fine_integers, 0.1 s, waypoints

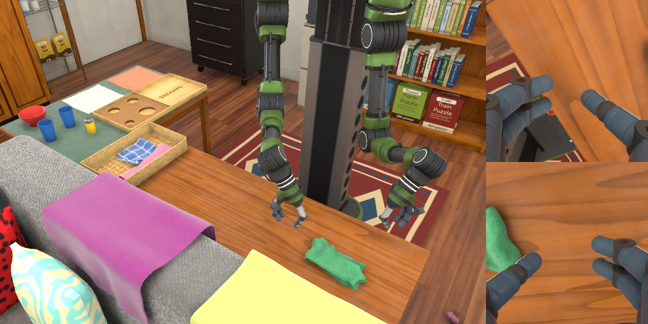R 597 182 99, 0 0 -100, -4 -100 0, 46, tips 0 -32 145, 12 31 147, -12 31 147. L 432 478 117, 0 0 -100, 85 -53 0, 26, tips 0 22 145, 12 -21 146, -12 -21 147. Base. Camera 1444 626 1065, -64 -47 -61, -58 81 -2
59662,18189,9871,-31375,574,54,4607,0,-3230,14543,1152,3075,14656,-1151,3101,14664,43212,47757,11707,27489,15145,-1,2584,0,2183,14528,1152,-2089,14645,-1151,-2131,14671,0,0,0

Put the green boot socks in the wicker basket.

59690,18070,9900,-31369,638,17,4536,0,-3236,14539,1151,3064,14647,-1152,3120,14656,43202,47637,11772,27524,15100,24,2612,0,2188,14525,1151,-2090,14631,-1152,-2229,14606,-63,4887,20
